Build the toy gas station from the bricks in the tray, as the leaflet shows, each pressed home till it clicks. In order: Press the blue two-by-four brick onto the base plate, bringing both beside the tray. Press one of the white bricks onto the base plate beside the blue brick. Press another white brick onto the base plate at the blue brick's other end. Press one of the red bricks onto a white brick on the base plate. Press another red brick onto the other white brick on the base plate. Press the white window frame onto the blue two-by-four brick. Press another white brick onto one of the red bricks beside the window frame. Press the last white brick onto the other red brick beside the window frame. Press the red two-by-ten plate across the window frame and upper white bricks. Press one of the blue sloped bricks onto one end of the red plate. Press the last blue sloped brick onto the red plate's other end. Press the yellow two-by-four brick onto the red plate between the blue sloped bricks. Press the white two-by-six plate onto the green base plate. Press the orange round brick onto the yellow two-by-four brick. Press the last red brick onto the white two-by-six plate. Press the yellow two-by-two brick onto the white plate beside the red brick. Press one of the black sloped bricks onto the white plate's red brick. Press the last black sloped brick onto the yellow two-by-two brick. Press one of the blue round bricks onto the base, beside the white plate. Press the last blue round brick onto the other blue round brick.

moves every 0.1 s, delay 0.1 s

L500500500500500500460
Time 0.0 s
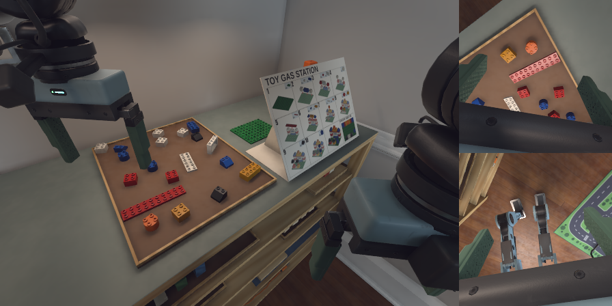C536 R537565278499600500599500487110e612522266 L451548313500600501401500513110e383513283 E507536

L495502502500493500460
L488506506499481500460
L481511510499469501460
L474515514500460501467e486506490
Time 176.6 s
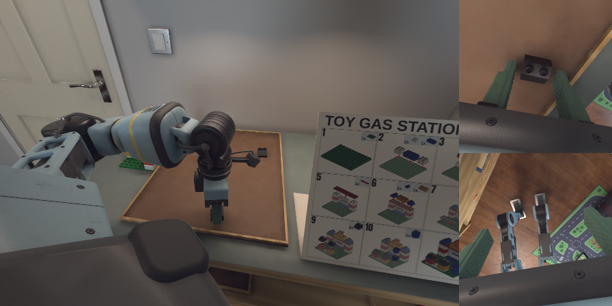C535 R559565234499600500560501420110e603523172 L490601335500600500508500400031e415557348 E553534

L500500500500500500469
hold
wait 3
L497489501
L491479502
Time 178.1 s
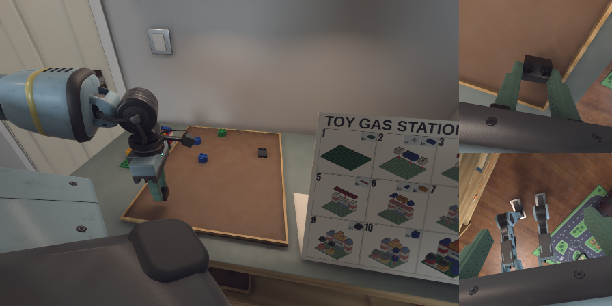C535 R559565234499600500560501420110e603523172 L449592345501600500500500400030e380520313 E553534

L449497528500504501500e486495470
L453496535500504501500e492499483
L459496542500504501500e498502498
L466497548501503501500e503506511
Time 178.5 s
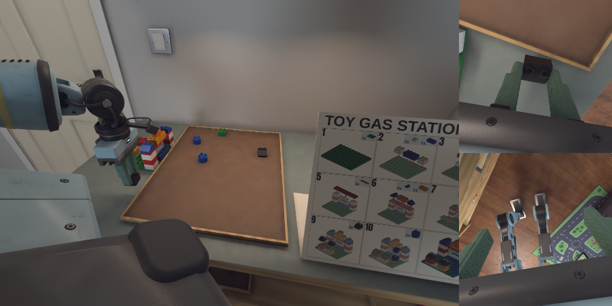C535 R559565234499600500560501420110e603523172 L429590359501600500495500400030e376519305 E553534

L475497553501503501500e508510523
L482497557500504501500e513513532
L488497559500504501500e517516537
L493498560501504501500e521520540
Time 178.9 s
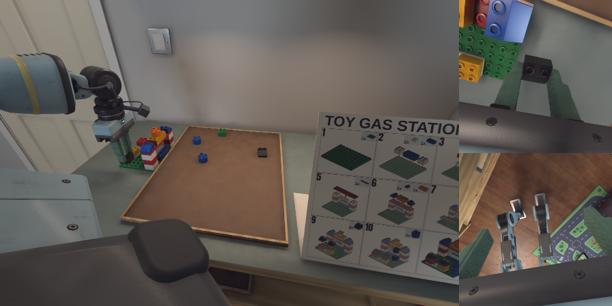C535 R559565234499600500560501420110e603523172 L420588383500600499490499401030e381525317 E553534

L495497560501504501500
L496498560501504501500
L497499553501504500500
L498501544501504500500
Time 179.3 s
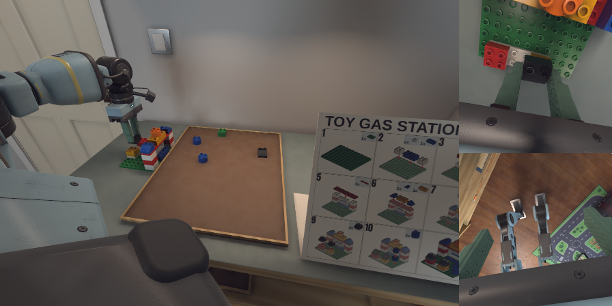C535 R559565234499600500560501420110e603523172 L417587408501600500484500401030e393536334 E553534

L498504530500503501500
L500508517500502501500
L502507507
L502503502
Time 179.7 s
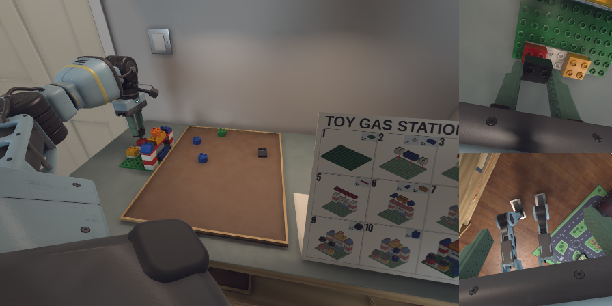C535 R559565234499600500560501420110e603523172 L416589416500600500481500402030e401543341 E553534

hold
hold
L501505501500501500500
L501510500500502500500
L501510500
